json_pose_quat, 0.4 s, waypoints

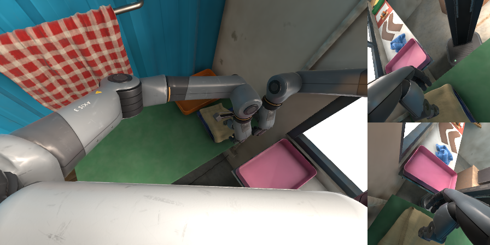R 453 -292 139, 38 27 -89, -86 -25 -45, 48, tips 17 15 124, 26 79 125, 6 79 125, -15 78 121. L 403 -181 143, 47 16 -87, 71 52 48, 48, tips 17 -14 124, 27 -80 125, 6 -78 124, -15 -75 121. Base. Head 2 62. Camera 115 2 741, 47 2 -88, 4 -100 0
{"right": {"position": [0.453, -0.292, 0.139], "rotation": [0.226, -0.787, 0.568, -0.079], "gripper": 0.048, "thumb": [0.017, 0.015, 0.124], "index": [0.026, 0.079, 0.125], "middle": [0.006, 0.079, 0.125], "ring": [-0.015, 0.078, 0.121]}, "left": {"position": [0.403, -0.181, 0.143], "rotation": [0.175, 0.451, 0.855, 0.187], "gripper": 0.048, "thumb": [0.017, -0.014, 0.124], "index": [0.027, -0.080, 0.125], "middle": [0.006, -0.078, 0.124], "ring": [-0.015, -0.075, 0.121]}, "base": [0.000, 0.000, 0.000], "head": [0.035, 1.081]}

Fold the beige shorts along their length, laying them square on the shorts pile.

{"right": {"position": [0.451, -0.281, 0.041], "rotation": [0.171, -0.790, 0.587, -0.056], "gripper": 0.056, "thumb": [0.017, 0.010, 0.124], "index": [0.026, 0.082, 0.125], "middle": [0.006, 0.083, 0.125], "ring": [-0.016, 0.083, 0.121]}, "left": {"position": [0.405, -0.184, 0.044], "rotation": [0.135, 0.468, 0.864, 0.124], "gripper": 0.056, "thumb": [0.017, -0.010, 0.124], "index": [0.027, -0.083, 0.125], "middle": [0.006, -0.083, 0.124], "ring": [-0.016, -0.083, 0.121]}, "head": [0.033, 1.079]}
